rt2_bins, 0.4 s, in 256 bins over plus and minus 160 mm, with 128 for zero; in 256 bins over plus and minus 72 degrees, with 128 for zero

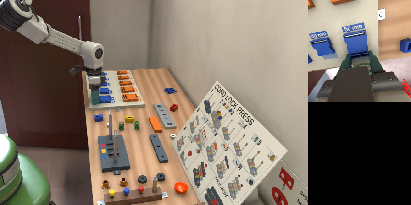R 416 -322 30, 0 -1 -100, -48 -88 1, 53. Base. Camera -237 -1383 681, 61 63 -47, 74 -67 6

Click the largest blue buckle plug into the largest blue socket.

0 130 127 129 128 128 128 71 128 128 128
